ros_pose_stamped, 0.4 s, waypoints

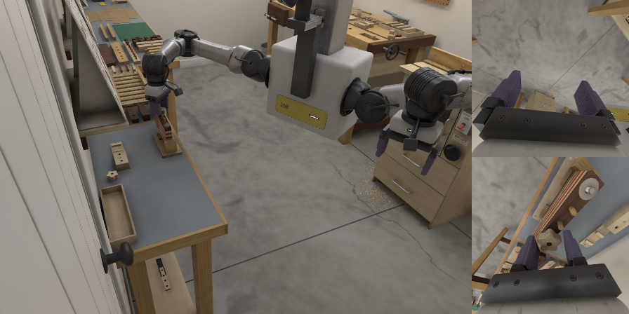R 354 -456 145, 0 0 -100, 94 33 0, 44. L 322 410 316, 0 0 -100, 0 -100 0, 94. Base. Camera 1080 531 784, -62 -52 -59, -65 76 2
right_pose: {position: {x: 0.3541, y: -0.4558, z: 0.1453}, orientation: {x: -0.577, y: -0.817, z: 0.000, w: 0.000}}
right_gripper: {position: 0.0442}
left_pose: {position: {x: 0.3222, y: 0.4101, z: 0.3160}, orientation: {x: 1.000, y: 0.001, z: 0.000, w: 0.000}}
left_gripper: {position: 0.0940}
base: {forward: 0.0000, left: 0.0000, turn_left: 0.000}

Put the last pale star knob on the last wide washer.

right_pose: {position: {x: 0.3565, y: -0.4552, z: 0.1607}, orientation: {x: -0.578, y: -0.816, z: 0.001, w: -0.001}}
right_gripper: {position: 0.0508}
left_pose: {position: {x: 0.3223, y: 0.4102, z: 0.3162}, orientation: {x: 1.000, y: 0.001, z: 0.000, w: 0.000}}
base: {forward: 0.0007, left: -0.0010, turn_left: -0.001}
